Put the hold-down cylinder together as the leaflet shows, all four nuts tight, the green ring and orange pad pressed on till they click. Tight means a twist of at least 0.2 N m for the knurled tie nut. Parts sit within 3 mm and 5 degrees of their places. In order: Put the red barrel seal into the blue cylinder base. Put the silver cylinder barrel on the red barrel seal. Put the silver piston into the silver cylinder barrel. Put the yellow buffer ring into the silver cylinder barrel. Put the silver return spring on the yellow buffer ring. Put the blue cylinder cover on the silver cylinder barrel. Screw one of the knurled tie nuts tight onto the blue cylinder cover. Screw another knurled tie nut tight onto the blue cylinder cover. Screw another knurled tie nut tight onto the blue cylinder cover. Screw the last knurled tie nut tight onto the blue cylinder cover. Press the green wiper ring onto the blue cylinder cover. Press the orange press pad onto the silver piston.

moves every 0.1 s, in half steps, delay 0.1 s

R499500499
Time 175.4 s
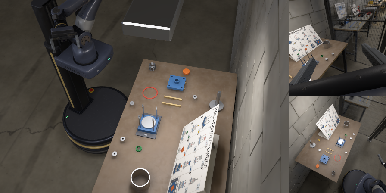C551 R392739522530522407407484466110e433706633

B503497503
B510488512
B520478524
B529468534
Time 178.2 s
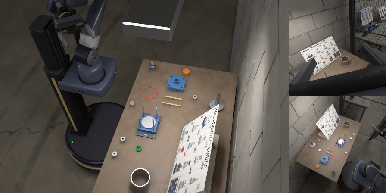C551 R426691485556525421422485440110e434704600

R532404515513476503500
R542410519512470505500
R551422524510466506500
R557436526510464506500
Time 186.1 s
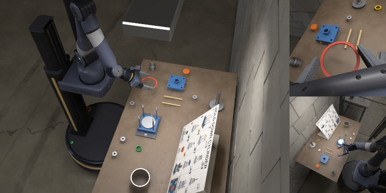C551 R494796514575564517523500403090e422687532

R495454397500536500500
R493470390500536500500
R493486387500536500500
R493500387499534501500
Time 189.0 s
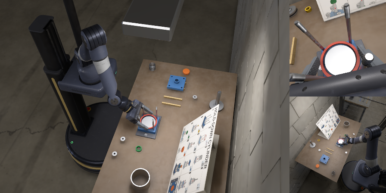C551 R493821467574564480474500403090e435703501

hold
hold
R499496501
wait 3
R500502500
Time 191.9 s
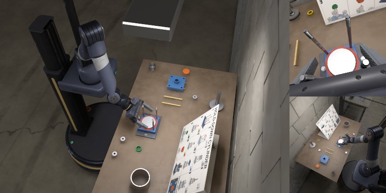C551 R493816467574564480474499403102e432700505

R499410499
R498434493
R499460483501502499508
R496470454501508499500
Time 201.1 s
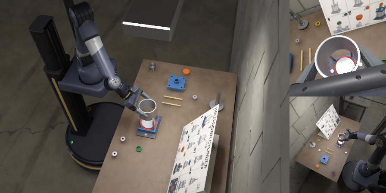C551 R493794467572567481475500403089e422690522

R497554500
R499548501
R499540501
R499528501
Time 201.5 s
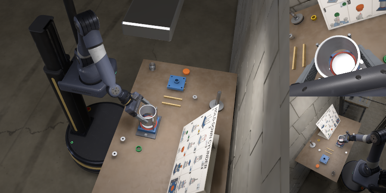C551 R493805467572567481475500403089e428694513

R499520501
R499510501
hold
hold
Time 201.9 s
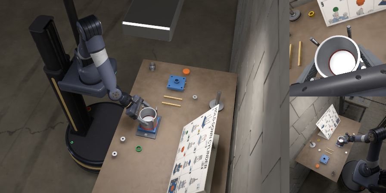C551 R493811467572567481475500403089e430697510

hold
R499502501
R499506501
R500508500
R499506499
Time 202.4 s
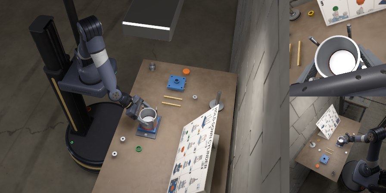C551 R493812467572567481475500403089e430697509

R497506500
R499506501
hold
hold
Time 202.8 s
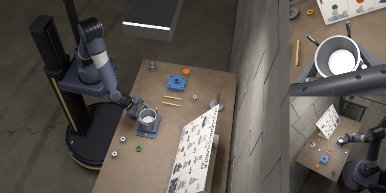C551 R493814467572567481475500403089e431698508

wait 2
R499502501500500500513
hold
R500500500
hold
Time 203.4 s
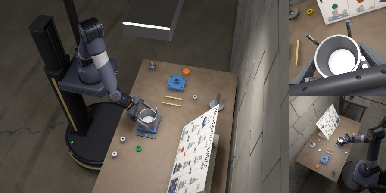C551 R493814467572567481475500403102e431699507

hold
hold
R500480500
R500458500
R499438501
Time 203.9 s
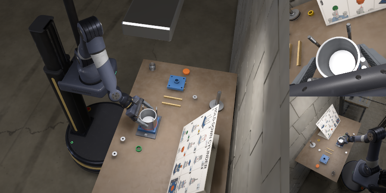C551 R493813467572567481475500403102e431698509

R500428500
R509434502
R520448507501496501460
R548454515501492501460
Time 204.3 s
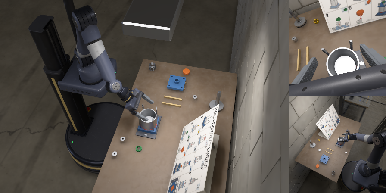C551 R494798467572567481475500403102e425691519

R574456522500488500460
R589464526500486500461
R594474527500486500500
R597480529500486500500
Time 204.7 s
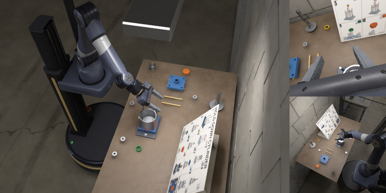C551 R510789472573568488484500401067e427690524

R598484531500488500500
R597488529500488500500
R597492529500488500500
R597496529500490500500
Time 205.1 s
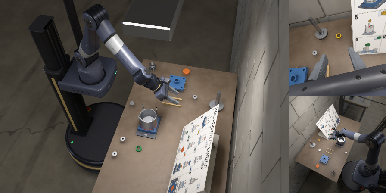C551 R532786479573568495493500400050e436693523

R597498529500492500500
R597502529500492500500
R598504528500492500500
R597506527500494500500
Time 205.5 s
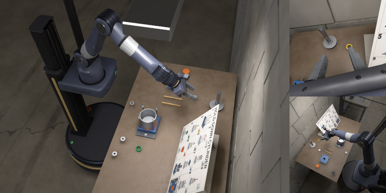C551 R553787485572569500500500400050e449700522

R594508527500494500500
R594512530500494500500
R592516528500494500500
R582518525
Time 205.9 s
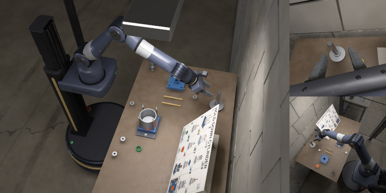C551 R572789490572570502504500400050e462710521

R571518520501496499500
R553516515
R536514511500498500500
R519508506
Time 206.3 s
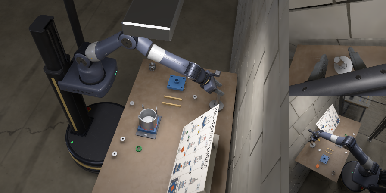C551 R589793495571570505507500400050e473721521

R504500501
hold
hold
hold
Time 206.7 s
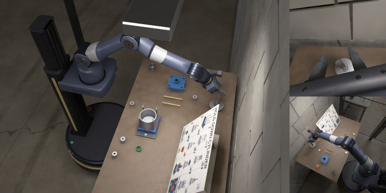C551 R591794496571570505507500400050e475724522

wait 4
R495508503
R492520506499500499500
R492532509
R495536506
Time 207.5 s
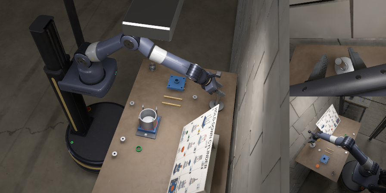C551 R590797497572570505507500400050e475724522

R496536504
R497528500
R497520500
R497514500
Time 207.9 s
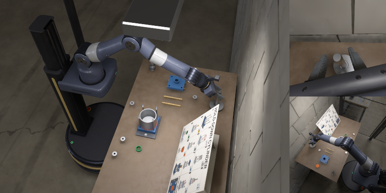C551 R590804497572570505507500400050e477726521

hold
R497500500501498499500
hold
R499500499500500500460
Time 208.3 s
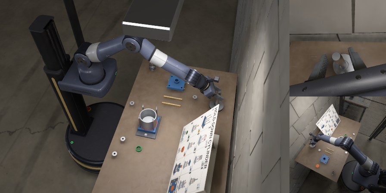C551 R589806497572569505508500400050e477727521

R500498500500500500460
R499498501500500500460
R497498500500500500468
hold
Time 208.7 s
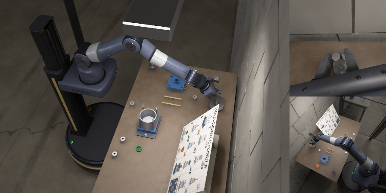C551 R590806497572569506508500400027e477727521

hold
hold
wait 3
R497482500
R497464500
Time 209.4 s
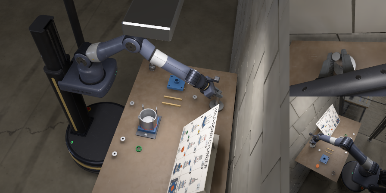C551 R590806497572570506508500400019e477727521

R494432498
R486408495
R468398491
R448402486500502497500
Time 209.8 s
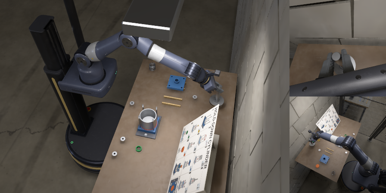C551 R587792497571570506508500400019e473721522

R431412479500504497500
R419424477499504499500
R409438473500504500500
R403446471500506500500
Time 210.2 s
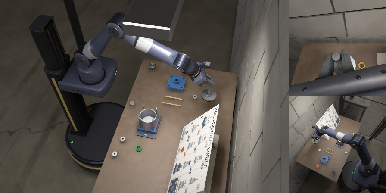C551 R572774492572569503505499400019e460707524

R399456469500508500500
R395462468500508500500
R395470468501508499500
R393476467500510497500
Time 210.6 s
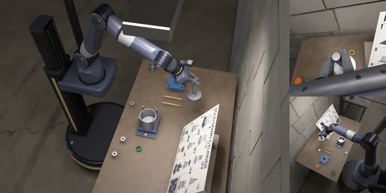C551 R550766485572569500499500400019e443695526

R393482467499512499500
R390484467500512500500
R389488466500512500500
R390494464500514500500
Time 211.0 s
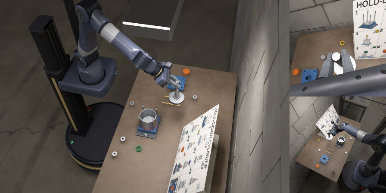C551 R527762478572569494491500400019e428689531

R392500466500516500500
R392506466500518500500
R396516467500518500500
R409522470500516500500
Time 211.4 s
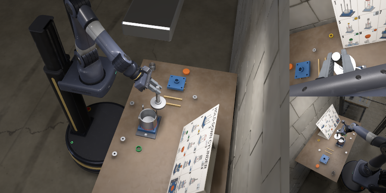C551 R504763471571569485479500402019e416685537

R439524481500512500500
R471524490
R490530496
R496534499
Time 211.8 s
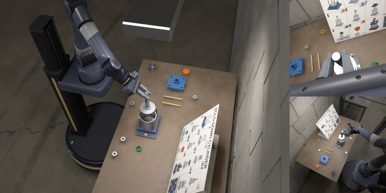C551 R493769467570569480473500404019e412684539

R497534500
R499528501
R499522501
R499514501
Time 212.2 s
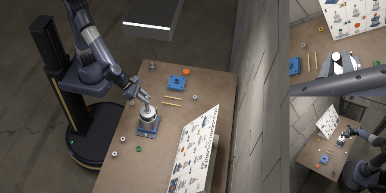C551 R493777467569569480473500404019e415685535

R497506500
hold
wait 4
R501496501
hold
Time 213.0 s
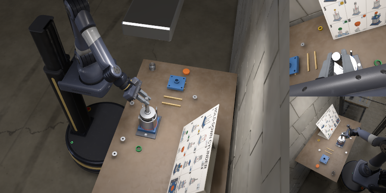C551 R493778467569569480473500404019e416686534

R499498501
hold
hold
hold
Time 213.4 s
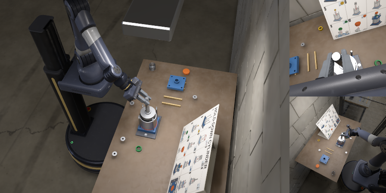C551 R493778467569569480473500404019e416686534

R499500499
R497504497
R497506500
R497504500
R499504501
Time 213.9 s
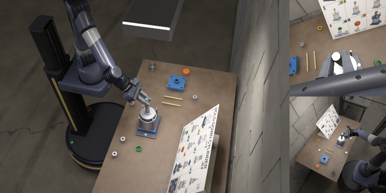C551 R493779467569569480472500404019e416686533

R499506501
R499506501
R499506501
hold
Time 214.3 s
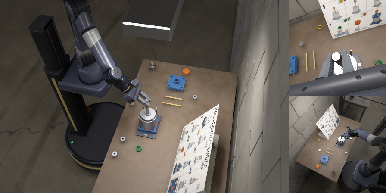C551 R493781467569569480473500404019e417686532

hold
R497496500
R497496500500500500500
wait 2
R499502501
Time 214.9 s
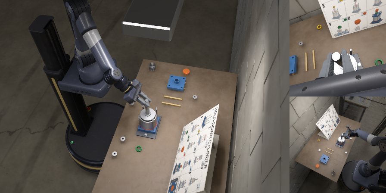C551 R493782467569569480473500404019e417686531

R499510501
R499522501
R497532500
R497536500
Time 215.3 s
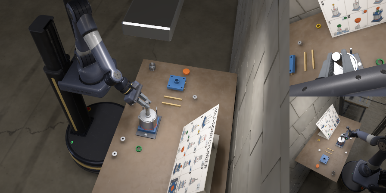C551 R493786467569569480473500404019e418687530

R499536501501500501500
R499530501
R497526500
R496518502
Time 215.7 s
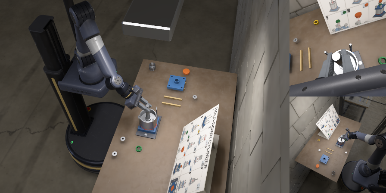C551 R493794467569570480473500404019e422689524

R497512503
hold
R499500501
hold
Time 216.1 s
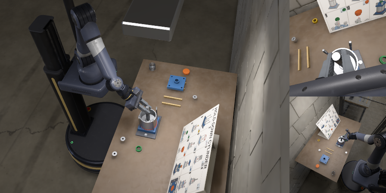C551 R493796467569570480473500404019e423690522

hold
R499500501500500500524
hold
hold
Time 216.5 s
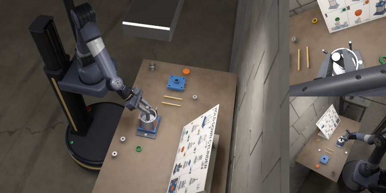C551 R493796467569570480473500404029e423690522

hold
hold
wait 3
R500484500
R500466500
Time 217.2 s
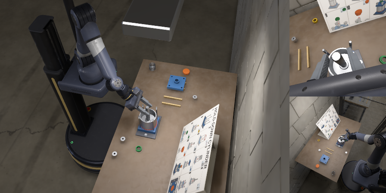C551 R493797467569570480473500404043e423690522

R499448501
R500440500
R503452500
R511472502501498501514
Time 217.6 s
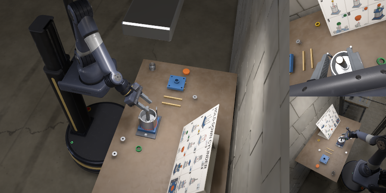C551 R493787467569570480473500404043e419687528

R534482504504494501500
R560486505504490501500
R581494508507486504500
R596504510509486505500
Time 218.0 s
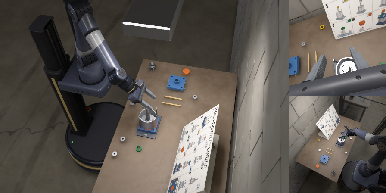C551 R498782468569571484475502403058e421687529

R601512509509488508500
R604514509509490511500
R600518508508492512500
R598522507505496512500
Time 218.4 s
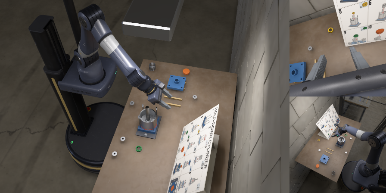C551 R522784470565576496485507401057e434693521

R598524507502500513500
R595526507501504514500
R597528505498508514500
R595528504495510512500
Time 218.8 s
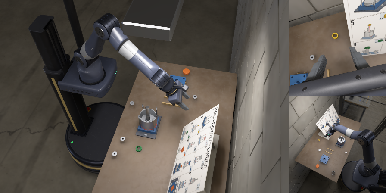C551 R544790471556583499485508401057e450703516

R594530503494510510500
R591534503493512507500
R581536502493510505500
R562536502495508503500
